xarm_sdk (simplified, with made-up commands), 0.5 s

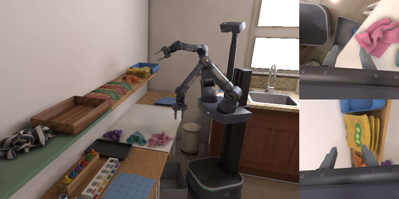R 505 -405 1366, 74 -45 -50, -43 26 -86, 56. L 473 103 942, 0 0 -100, 100 0 0, 49. Base. Camera 1161 1620 1670, -26 -91 -33, -96 27 1
right.set_servo_cartesian([505.2, -405.5, 1365.7, -120.2, -0.1, -121.5])
right.set_gripper_position(430)
left.set_servo_cartesian([473.4, 102.5, 942.0, 179.8, 0.0, 89.8])
left.set_gripper_position(376)
base.move(0.0, 0.0, 0.0)

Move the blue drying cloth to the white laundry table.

right.set_servo_cartesian([505.1, -341.4, 1272.8, -131.7, -4.6, -116.8])
left.set_servo_cartesian([492.5, 100.3, 918.1, 179.9, -0.1, 89.8])
left.set_gripper_position(399)
